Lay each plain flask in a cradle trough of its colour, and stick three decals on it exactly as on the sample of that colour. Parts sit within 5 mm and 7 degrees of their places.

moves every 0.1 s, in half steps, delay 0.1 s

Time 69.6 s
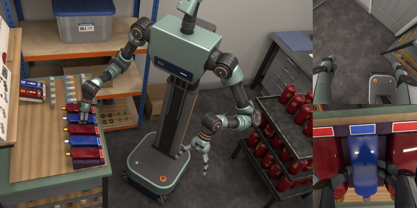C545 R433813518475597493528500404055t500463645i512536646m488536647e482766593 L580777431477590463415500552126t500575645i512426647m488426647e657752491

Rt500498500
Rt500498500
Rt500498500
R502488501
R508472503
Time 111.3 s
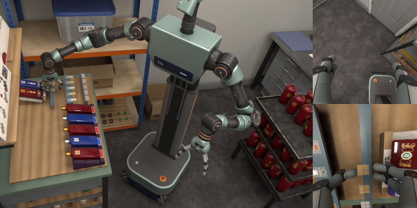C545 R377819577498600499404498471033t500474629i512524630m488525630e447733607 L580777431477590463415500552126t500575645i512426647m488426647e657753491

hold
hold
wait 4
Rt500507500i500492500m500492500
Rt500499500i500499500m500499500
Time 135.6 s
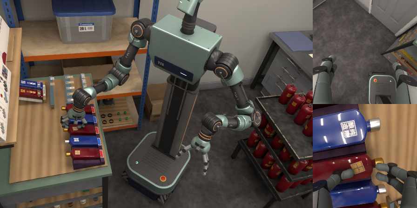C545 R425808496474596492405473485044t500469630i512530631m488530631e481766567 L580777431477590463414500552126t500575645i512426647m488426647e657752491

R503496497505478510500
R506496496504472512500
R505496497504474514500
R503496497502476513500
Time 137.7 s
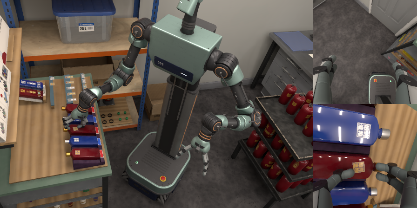C545 R427807495464592487417461459044t500469630i512530631m488530631e488769570 L580777431477590463414500552126t500575645i512426647m488426647e657752491

R504500506
hold
R501498503
R501498503
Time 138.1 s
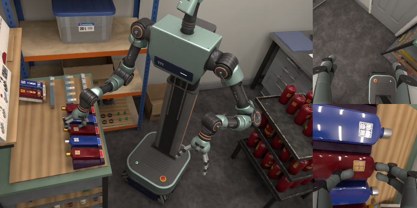C545 R427807495464592487417461459045t500468629i512530631m488530631e488769570 L580777431477590463414500552126t500575645i512426647m488426647e657752491

hold
hold
R499500502500508494500
R497500503499518489500
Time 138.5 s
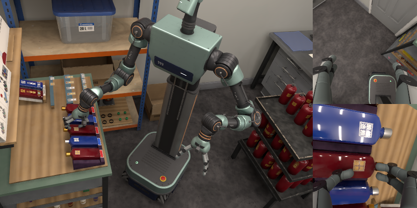C545 R428808495464592487417462460045t500468629i512530631m488530631e488769570 L580777431477590463415500552126t500575645i512426647m488426647e657752491

R497502503498522487500
R497502501498520487500
R498502499499516489500
R500500500498514493500
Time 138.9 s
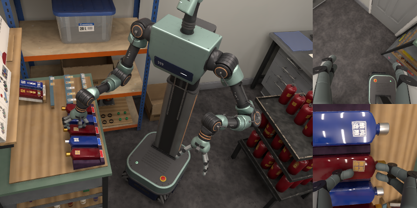C545 R427808495471595491409470473045t500468629i512530631m488530631e485768568 L580777431477590463414500552126t500575645i512426647m488426647e657752491

R502500501497510495500
R500498500499506497500
R500498500
hold
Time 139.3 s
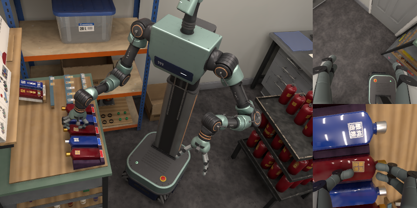C545 R427808495474596492406473479044t500469629i512530631m488530631e483767567 L580777431477590463414500552126t500575645i512426647m488426647e657752491

hold
hold
R501498504
R500498506
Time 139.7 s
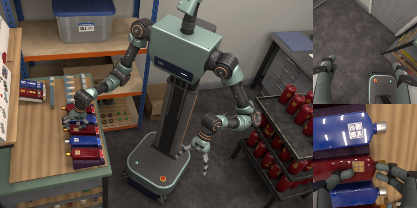C545 R427808495474596492406473479044t500469629i512530631m488530631e483767566 L580777431477590463415500552126t500575645i512426647m488426647e657752491

R499498510
R499498510
R499500508
R500500506
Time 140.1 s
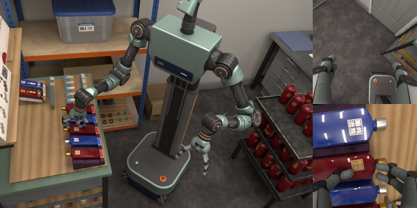C545 R427808497474596492406472479044t500469629i512530631m488530631e483767568 L580777431477590463415500552126t500575645i512426647m488426647e657752491

R500498506
hold
hold
hold
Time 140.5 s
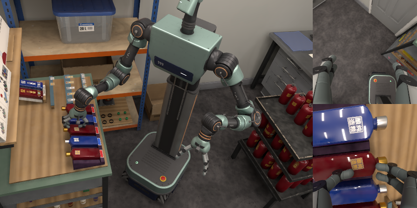C545 R427809497474596492406473479044t500469629i512530631m488530631e483767569 L580777431477590463415500552126t500575645i512426647m488426647e657752491

R499498504
R499498508
R499500510
R501500511
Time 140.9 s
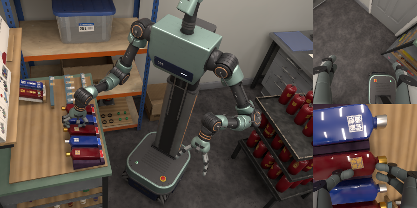C545 R427809498474596492406473479044t500469629i512530631m488530631e482767569 L580777431477590463414500552126t500575645i512426647m488426647e657752491

hold
hold
hold
R502492501496512501500
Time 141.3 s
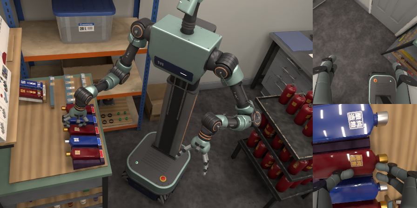C545 R427809499474596492406473479044t500469629i512530631m488530631e482767571 L580777431477590463415500552126t500575645i512426647m488426647e657752491

R506486502494526500500
R508490501491542497500
R507496498487554496500
R507498498485560495500
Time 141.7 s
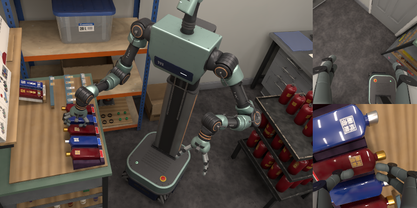C545 R427807499473596493404473496044t500469629i512530631m488530631e483767570 L580777431477590463414500552126t500575645i512426647m488426647e657752491

R507500498485562495500
R507500498484560497500
R509500499484560497500
R508498501483562494500
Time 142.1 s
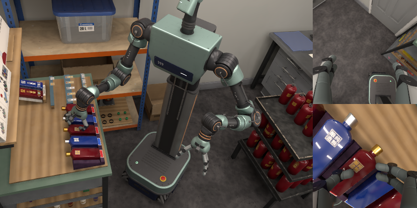C545 R429807498473596494414479546044t500469629i512530631m488530631e484768569 L580777431477590463414500552126t500575645i512426647m488426647e657752491

R507498498483560494500
R505498497484560497500
R507500498485560495500
R507500498485562495500
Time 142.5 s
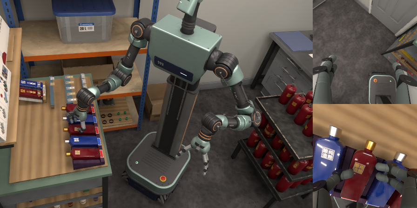C545 R430807497474596494442489581044t500469629i512530631m488530631e485768568 L580777431477590463415500552126t500575645i512426647m488426647e657752491

R507502498485558495500
R504506499489542496500
R499508502494522498500
R499506502
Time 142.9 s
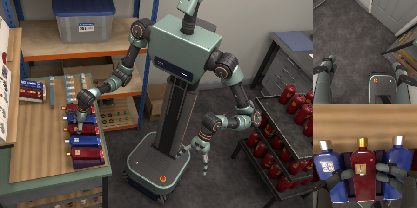C545 R431808497475597495472498596044t500469629i512530631m488530631e486768567 L580777431477590463414500552126t500575645i512426647m488426647e657752491

hold
hold
hold
R499500502501498503500
R499502502501496503500
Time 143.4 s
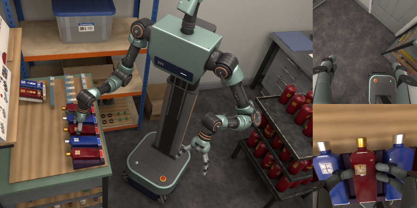C545 R431809497476597495476499597044t500469629i512530631m488530631e486768567 L580777431477590463415500552126t500575645i512426647m488426647e657752491

R499502502
R499500504
hold
R498500506
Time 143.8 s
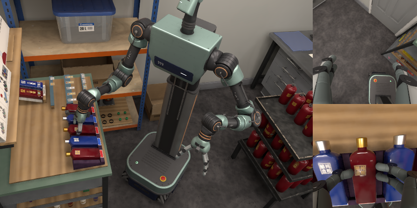C545 R431810497475597495474498597045t500468629i512530631m488530631e486768567 L580777431477590463415500552126t500575645i512426647m488426647e657752491

R498500506t500501500
R499500508
hold
R500498506t500500501
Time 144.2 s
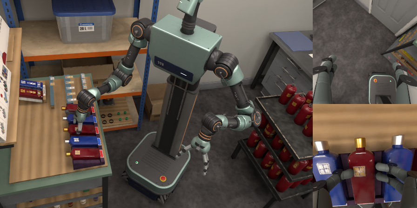C545 R431810498474597495474498597044t500469629i512530631m488530631e486768568 L580777431477590463415500552126t500575645i512426647m488426647e657752491

hold
hold
R499500502
hold
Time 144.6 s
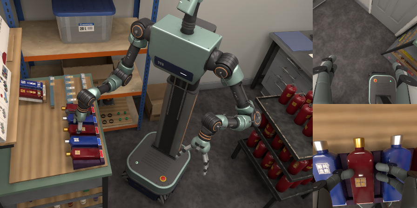C545 R431810498475597495474498597044t500469630i512530631m488530631e486768568 L580777431477590463414500552126t500575645i512426647m488426647e657752491

hold
hold
hold
hold
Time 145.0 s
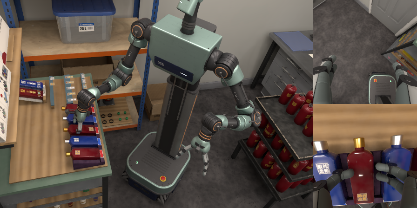C545 R431810498475597495474499597044t500469630i512530631m488530631e486768568 L580777431477590463415500552126t500575645i512426647m488426647e657752491

hold
hold
hold
hold
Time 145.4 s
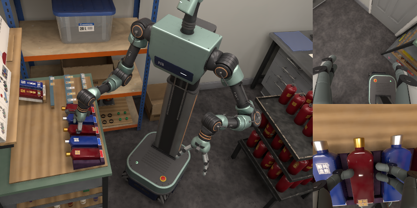C545 R431810498475597495474499597044t500469630i512530631m488530631e486768568 L580777431477590463415500552126t500575645i512426647m488426647e657752491

R503494503t500505500i500496500m500496500
R508490503500498500500i500495500m500495500
R518486504504484501500t500501500i500499500m500499500
R527488507509468503500t500504498i500497499m500497499
R534494507513452506500t500501500i500499500m500498500
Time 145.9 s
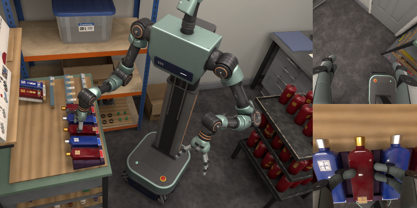C545 R432808498475597495470497595037t500473630i512526631m488527631e487769569 L580777431477590463414500552126t500575645i512426647m488426647e657752491

R534502507517440506500t500502499i500496499m500496499
R532504506517436506500t500500501i500499500m500499500
R532506506517434506500t500502499i500497499m500498499
R532506506517434506500t500499501i500501501m500501501
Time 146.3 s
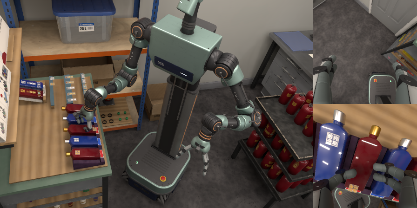C545 R439808500473596494435486575033t500474629i512524630m488524630e494770570 L580777431477590463415500552126t500575645i512426647m488426647e657752491

R532506506519434506500
R532504506519436506500m500501501
R532504506517436506500i500501500
R532506504517434506500
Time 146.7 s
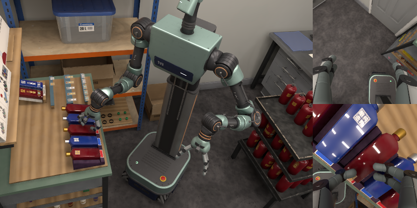C545 R446810501471595494409475534034t500474630i512525631m488525631e503771571 L580777431477590463414500552126t500575645i512426647m488426647e657752491

R530506506517436506500
R529510508517440506500
R527514507513448504500
R522518505509466503500
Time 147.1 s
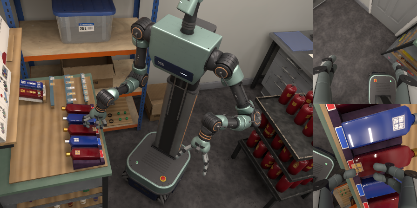C545 R452811501470595492405470492034t500474630i512525631m488525631e511772572 L580777431477590463414500552126t500575645i512426647m488426647e657752491

R511518504
R503512503
hold
hold
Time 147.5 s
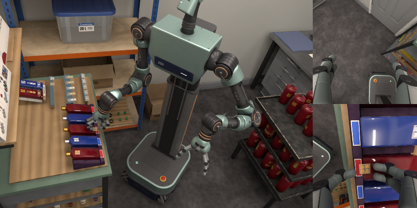C545 R455815502470595491409469471034t500474630i512525631m488525631e515772573 L580777431477590463415500552126t500575645i512426647m488426647e657753491

R501498503
hold
R497502501
R494506500497500501500
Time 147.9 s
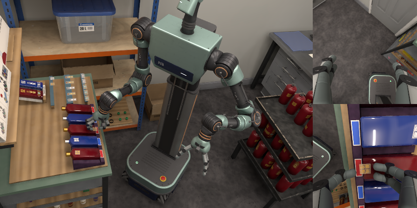C545 R455815502470595491409469472034t500474630i512525631m488525631e515772573 L580777431477590463414500552126t500575645i512426647m488426647e657752491

R494508500
R497506503
hold
R499500502
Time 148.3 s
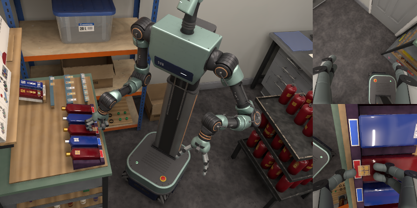C545 R454816502470595491409468472034t500474630i512525631m488525631e514772574 L580777431477590463415500552126t500575645i512426647m488426647e657752491

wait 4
R499500502
hold
hold
Rt500509499i500492500m500492500
Rt500502499i500499500m500499500
Rt500501499i500499500m500499500
R499500502t500500499i500501500m500501500
